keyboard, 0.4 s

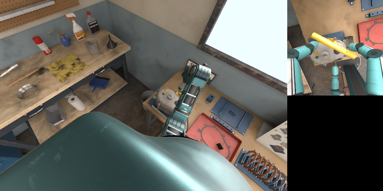R 276 594 429, 18 98 11, 5 10 -99, 82, tips 0 -55 153, 39 22 152, -43 25 152. Base. Camera 889, 0 86 52, 100 0 0

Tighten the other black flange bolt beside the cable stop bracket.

> d14 r22 w10 k4 q22 x4 thumb 0 3 0 index -1 0 0 middle 2 -1 -1
